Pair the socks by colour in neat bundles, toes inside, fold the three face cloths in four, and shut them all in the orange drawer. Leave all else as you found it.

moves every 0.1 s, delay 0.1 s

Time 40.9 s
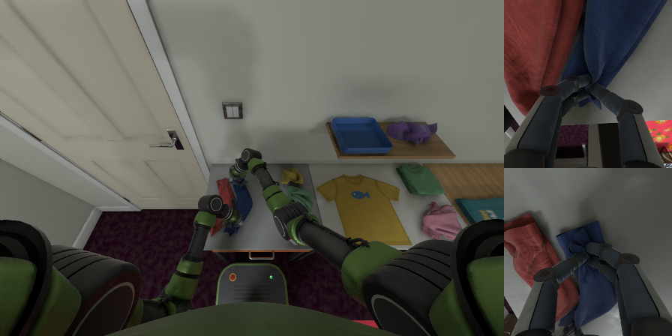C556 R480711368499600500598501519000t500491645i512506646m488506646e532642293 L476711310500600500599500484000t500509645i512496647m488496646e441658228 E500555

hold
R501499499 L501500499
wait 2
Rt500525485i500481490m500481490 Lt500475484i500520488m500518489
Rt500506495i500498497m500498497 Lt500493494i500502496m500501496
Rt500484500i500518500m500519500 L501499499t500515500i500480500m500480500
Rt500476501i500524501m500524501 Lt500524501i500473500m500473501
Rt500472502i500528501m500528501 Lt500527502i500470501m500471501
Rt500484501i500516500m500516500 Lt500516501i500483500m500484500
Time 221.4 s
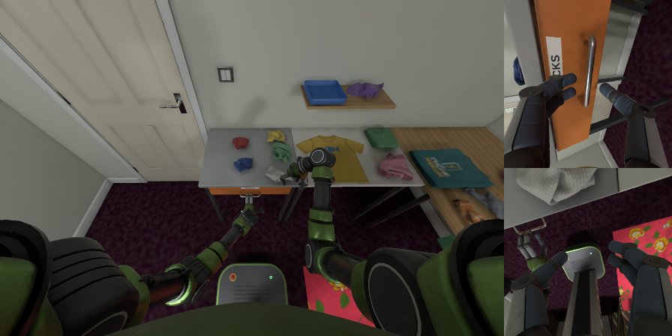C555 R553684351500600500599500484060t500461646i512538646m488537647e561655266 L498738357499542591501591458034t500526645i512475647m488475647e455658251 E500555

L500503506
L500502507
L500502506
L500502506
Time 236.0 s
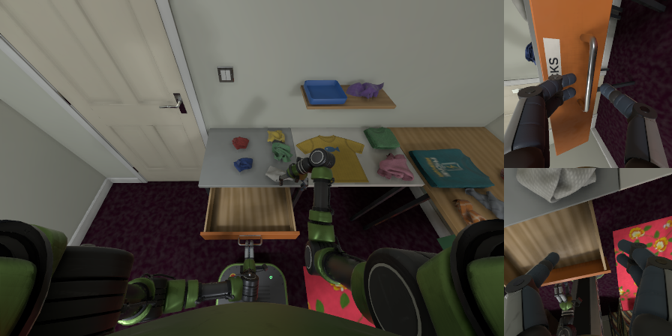C555 R552684350500600500599500484103t500440646i512559647m488560648e561655265 L500737288498545589502589455035t500527645i512475646m488475646e425655240 E500555

R491499491500498500500t500489499i500512499m500511499 L493471487491492489500
R490500492500497500500i500506499 L492470494490489486500
R489500492500497500500 L492469499489488484500
R489500492500497500500 L492469501489487484500
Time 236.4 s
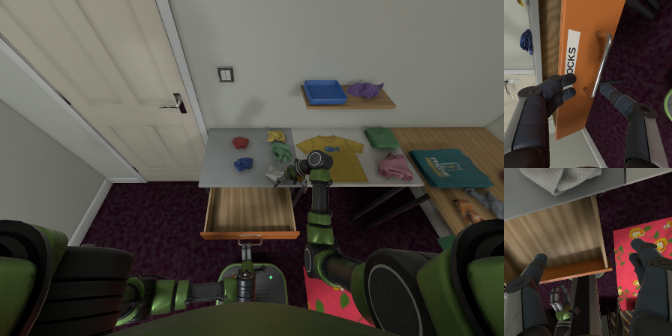C555 R549684347500600500599500487124t500429645i512570647m488570647e560656264 L497728285496555583519582446035t500527645i512475646m488475646e416653238 E500555

R489499491500497500500 L492469502489487484500
R489499491500497500500 L491469503489487484500
R489499491500497500500 L491468504489488484500
R489499492500497500500 L491469505489488484500
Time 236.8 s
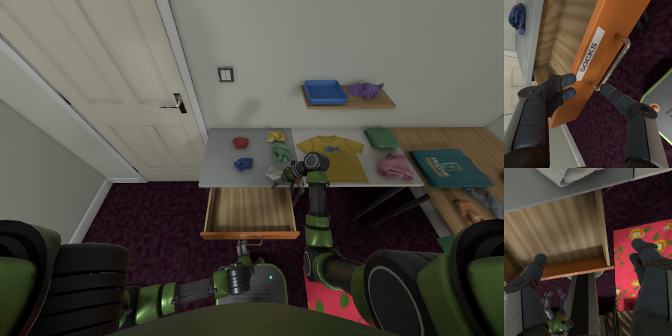C555 R546684345500600500599500490124t500429645i512570647m488571647e560656262 L495719285495565576538571441035t500527645i512475646m488475646e411650233 E500555

R490499492500497500500 L491470507489487484500
R490500492500497500500 L492473511490486485500
R490500491500497500500 L492475516490484488500
R491501491500497500500 L491478522490483490500
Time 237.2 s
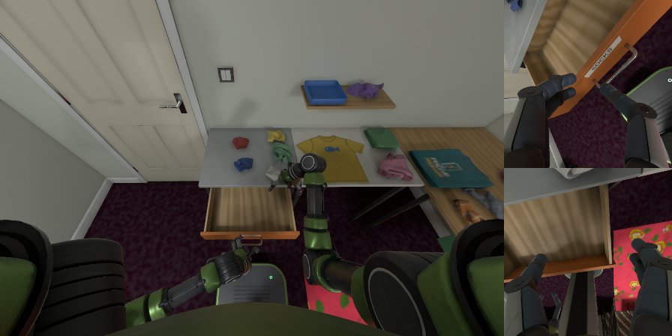C555 R542684342500600500600500494124t500429645i512570647m488571647e559657260 L492709288497576565560553441035t500527645i512475646m488475646e410647219 E500555

R491500491500497500500 L491480526490482492500
R491500492500497500500 L491481529489481492500
R491500492500497500500 L491482530489481493500
R491500492500497500500 L491482530489481493500
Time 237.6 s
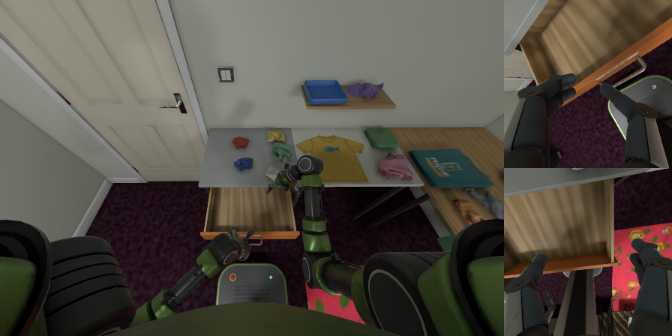C555 R539684340500600500600500497124t500429645i512570647m488571647e558657259 L489704296492583555575542448035t500527645i512475646m488475646e418649213 E500555

R491500491500497500500 L491483530489481493500
R491500491500497501500 L490483531489481493500
R491501491500497501500 L490483531489480493500
R491500491500497500500 L490483531489480493500
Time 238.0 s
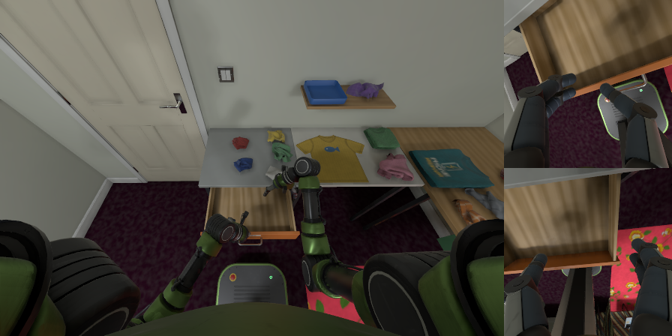C555 R536684338500600500600500500124t500429645i512570647m488571647e558657257 L486699306489590542587529461035t500527645i512475646m488475646e431653215 E500555

R491500491500497500500 L490483530489481493500
R491500491500497500500 L489482530489481493500
R491500491500497500500 L489482530489481493500
R491500491500497500500 L489482530489481493500
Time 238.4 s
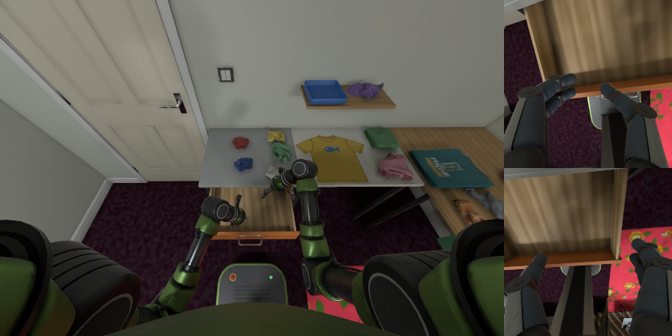C555 R533684335500600500600500504124t500429645i512570647m488571647e558658255 L482693315489595528596517478035t500527645i512475646m488475646e441656223 E500555

R491500491500497500500 L490483530489481493500
R491501491500497500500 L489483530489481493500
R491500492500497500500 L489483530489481493500
R492500492500497500500 L490484528489481493500
